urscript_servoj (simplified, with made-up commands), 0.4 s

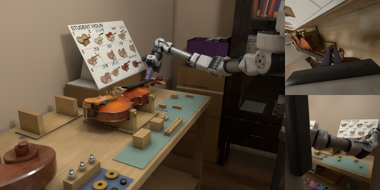R joints 57 70 -54 56 -83 104 -173, 812 -231 85, 10 67 -73, -10 -72 -68, 8. Torso joints 626. Base. Camera 362 1058 464, 33 -89 -33, -94 -35 0
servoj([0.9990, 1.2275, -0.9406, 0.9819, -1.4504, 1.8211, -3.0111])
rq_move(236)
set_torso([0.626])
set_base([0.000, 0.000, 0.0000])

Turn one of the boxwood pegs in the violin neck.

servoj([0.9707, 1.2192, -0.8535, 0.9581, -1.5236, 1.8800, -3.0121])
rq_move(227)
